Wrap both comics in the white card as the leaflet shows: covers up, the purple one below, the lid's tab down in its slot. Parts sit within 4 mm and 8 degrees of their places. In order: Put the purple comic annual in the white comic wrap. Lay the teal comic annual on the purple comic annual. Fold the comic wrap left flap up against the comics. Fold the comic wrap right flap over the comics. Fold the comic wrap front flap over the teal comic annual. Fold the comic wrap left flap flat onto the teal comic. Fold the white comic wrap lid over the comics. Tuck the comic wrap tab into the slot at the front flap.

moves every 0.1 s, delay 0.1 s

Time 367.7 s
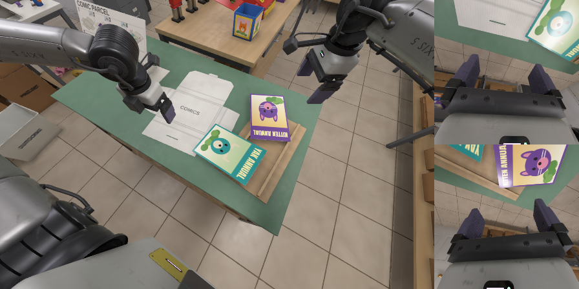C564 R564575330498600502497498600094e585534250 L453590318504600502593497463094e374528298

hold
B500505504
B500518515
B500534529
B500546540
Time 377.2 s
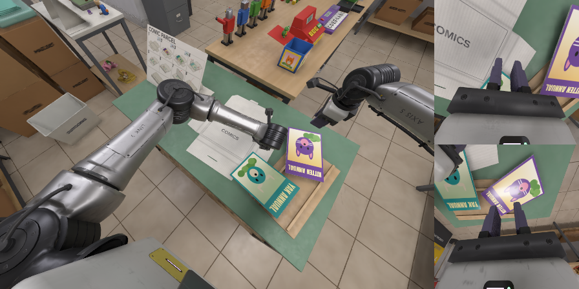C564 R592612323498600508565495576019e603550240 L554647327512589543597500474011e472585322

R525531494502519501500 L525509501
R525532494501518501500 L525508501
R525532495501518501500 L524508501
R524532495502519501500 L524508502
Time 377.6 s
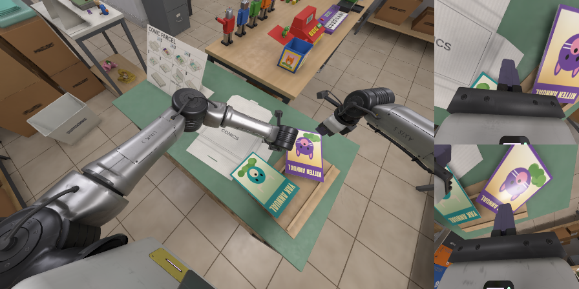C564 R603625321499599511584495554000e607558238 L564651328512589543597500474000e482588316

R524532494502519501500 L524509501
R525532494502519501500 L522509501
R525532494501519501500 L520508501
R525532495501519501500 L517508501
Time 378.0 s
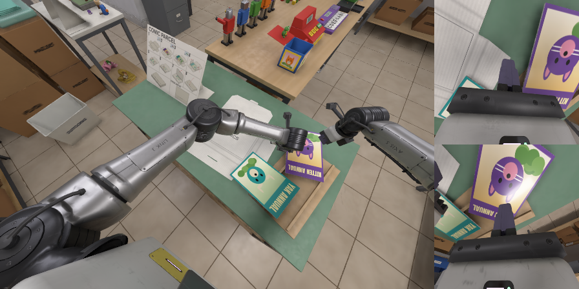C564 R613639319500599513596496528000e608566236 L574655328512589543597500474000e491591309

R524531495502518500500 L515508501
R523529494502518500500 L514509501
R523526495502518501500 L513508500
R524522495502519502500 L509507500
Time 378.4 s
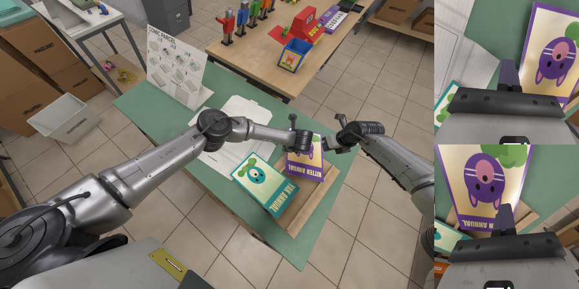C564 R624652316503599515600497501000e608575236 L581658329512589543597500474000e498594302

R524519495502518502500 L506505501
R521514496502514501500
R514509497501510501500
R507504498501506500500
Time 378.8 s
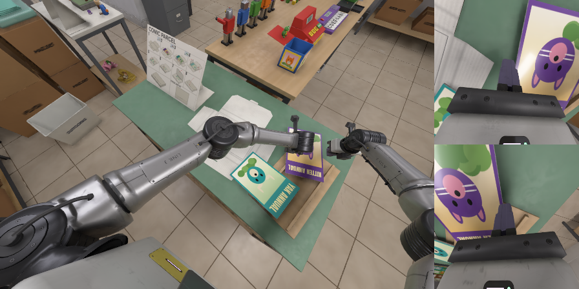C564 R633659315504599516597500478000e607581236 L583660329512589543597500474000e500595299

hold
R501500500500500500500
hold
hold
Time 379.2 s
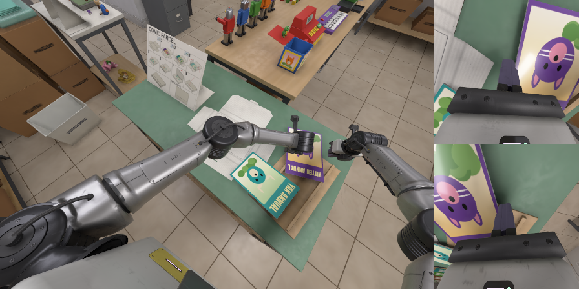C564 R634660314504599517597500474000e607581236 L583660329512589544597500474000e500595299

R499507500 L501507499
R498514499 L503513497
R495516498 L505513496
R493511500 L506508497
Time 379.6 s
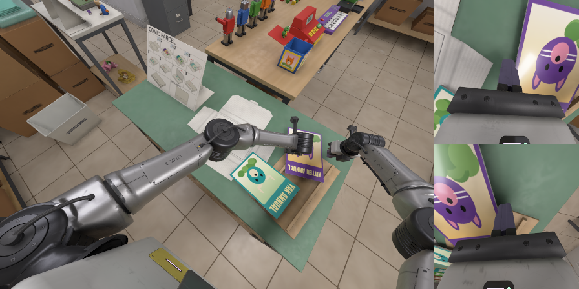C564 R633664314504599516597500474000e606584237 L584663328512589543597500474000e502597296

R492505502 L508503498
R492501503 L507500498
L504500498
R495499502 L504499498
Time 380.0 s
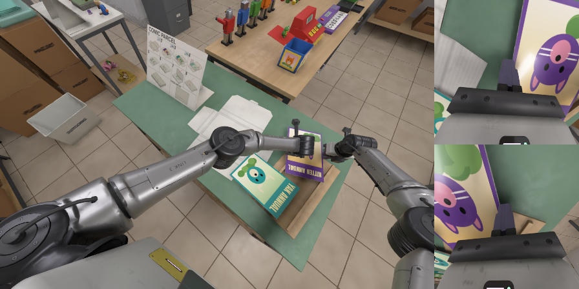C564 R631666314505599516597499474000e606584237 L586665328511589544597501474000e505597292

R495494502 L504493498
R496488502e502486499 L504487497
R496485502e503484499 L504484497
R496486503e503490498 L504486498
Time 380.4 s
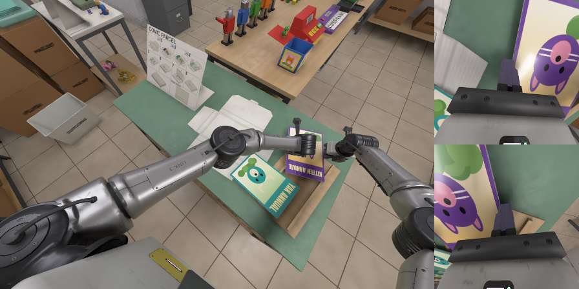C564 R631663314506598516597499474000e607580237 L586662328511589544597501474000e504595294

R495492502e502495498 L503492498
L503496497
hold
hold
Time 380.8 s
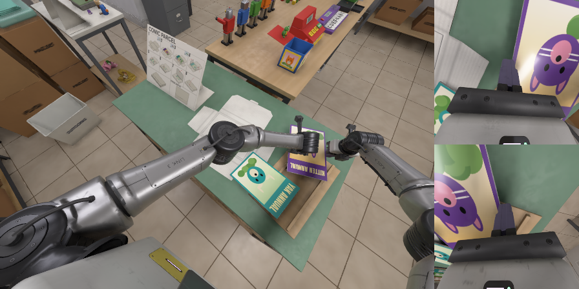C564 R631660314505599516597499474000e608579236 L586659328511589544597501474000e504594295

R489499501501504501500 L499498502499504499500
R482499500501508501500 L494498506499508499500
R473498499500512501500 L487497513500512498500
R466497499500515502500e502487500 L484496517500516498500
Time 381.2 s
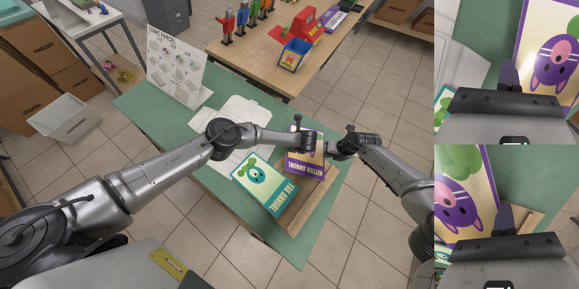C564 R628660313507598516594499467000e608575235 L583659330514589543594501467000e498594302

R461497499500517502500e501488499 L482496518499518499500
R460497498501518501500e501493501 L482497517499518499500
R460497499501518501500e500496500 L483497517499518498500
R459498500500518501500 L484497516499519498500
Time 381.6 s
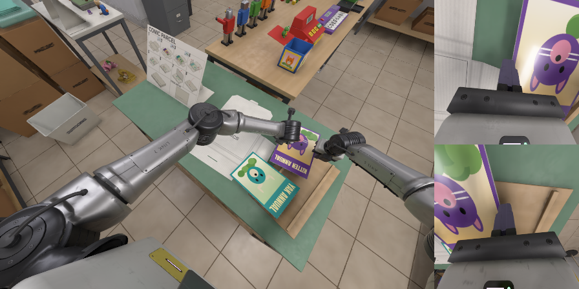C564 R613659312511598514583499444000e609572235 L575658339524589538583501445000e484592314

R458498501500518501500 L484498516499519499500
R457498501501518501500 L484499515499518499500e477494515
R457498501501518501500 L485499513499518499500e478495513
R457499502500518502500 L486499512499519499500
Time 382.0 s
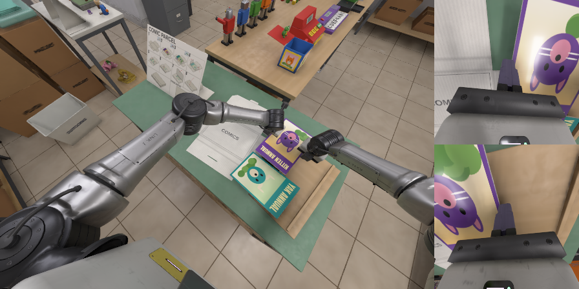C564 R597659311514598511565499424000e605568240 L567657347533589530566501425000e474590320

R456499503500518502500 L486499511499519498500
R455498504501518501500 L486499511499518498500
R455498505501518500500 L487499510499518499500
R455498506501518501500 L487499508499519499500
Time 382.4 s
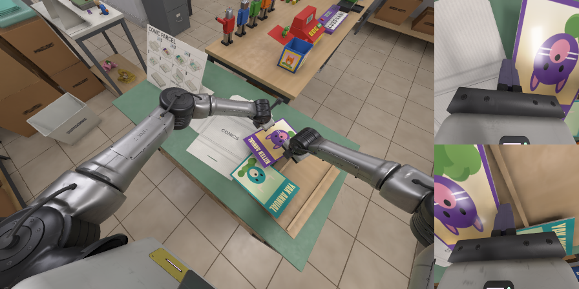C564 R579659311516598507543499410000e599568247 L559657354540589521544501410000e465590324

R456498507501518501500 L487500507499519499500
R455498508501518501500 L486501506499519499500
R454498509501518501500e472502521 L486500505499518500500
R455498509501518501500e471502520 L487500504498518500500e494502502
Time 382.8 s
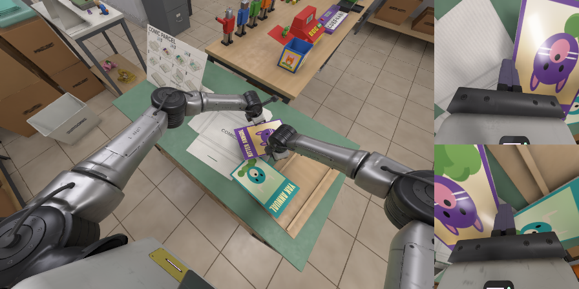C564 R561659312518598502519499402000e589569255 L553657359544589510518501402000e460592325

R455498511501519500500e469504519 L487500503498519499500e492505501
R456499512501519500500e468506518 L486501502498519499500
R455502513502519500500 L484504501498518500500
R456503514502518500500 L485506500499518500500
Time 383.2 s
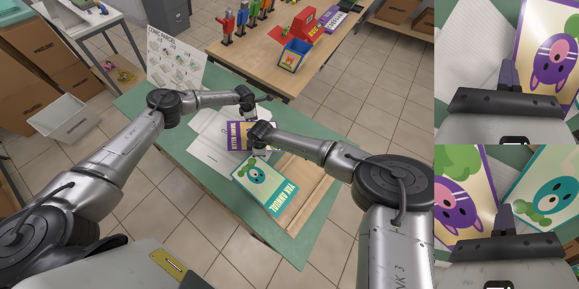C564 R542659315518598497492498400000e575572263 L546657362545589497492501400000e457594325

R457506515502518500500 L485509499499519500500
R457507516502518500500 L483511499498519500500
R458509516502519500500 L482512498498518500500
R460510517502518500500 L482513497498517501500
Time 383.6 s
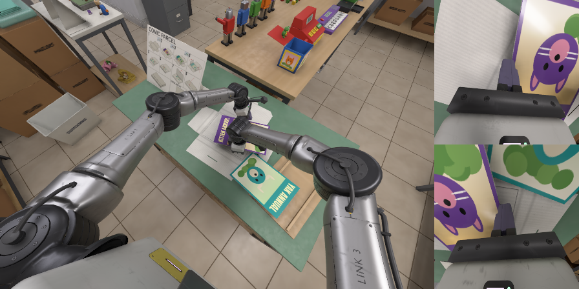C564 R523663320516598493467499406000e558579268 L540661364543589486466501406000e456597324

R466509516501516500500e464525503 L484512497498515501500
R474508514501513500500 L487510496499513501500
R484506511502510499500 L491508496499509501500
R491502509502506499500 L494505497498506501500
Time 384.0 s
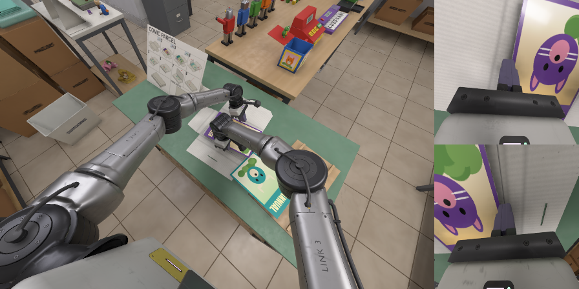C564 R508667324514598489448498415000e544587269 L534665364539589478448501415000e457599324

R498500506 L496503497
hold
hold
R503502505502502499500 L498504497499501500500
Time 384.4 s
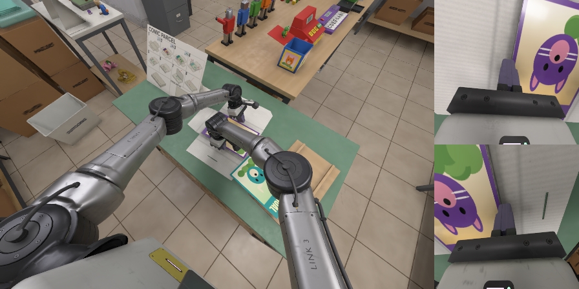C564 R506667325514598489445498416000e542588269 L533666364538589476445501417000e457600323

R502505506502503499500 L498507497499502500500
R502506505 L498508497499502501500
R504504504e500507498 L498506497
R505501504501501499500 L499504497
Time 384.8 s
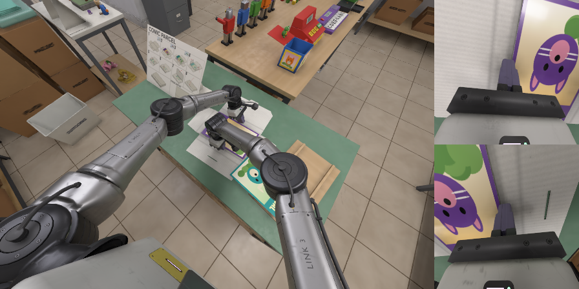C564 R505670326514598489444499417000e540591269 L533668364538589475443501418000e459601322

L499502498
R503500502 L500501499
R502500500 L501500501
R501500498e505502499 L502500503
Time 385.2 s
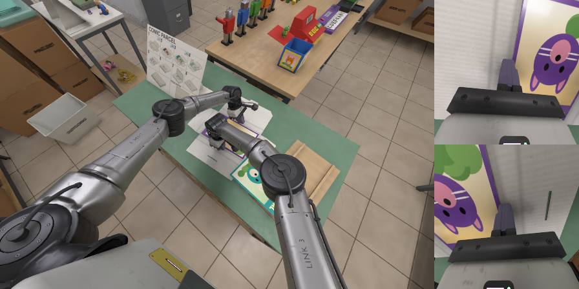C564 R505670326514598489443499418000e541591269 L533669364537589475443501418000e461601322

R499500496 L503500504
hold
R499500499
hold
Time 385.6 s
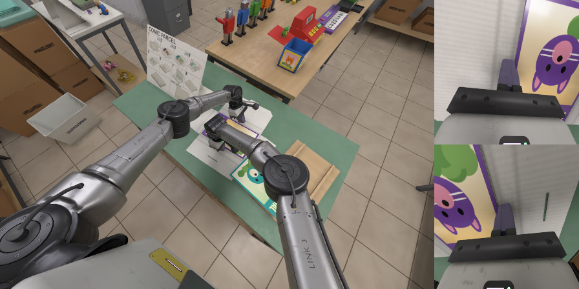C564 R505670325515598490443500418000e542592268 L534669365537589474443500418000e464601321

hold
R500491496500499500500 L502491503500499500500
R501483491500497500500 L502483505500497500500
R511480486499491499500 L500480504501490501500
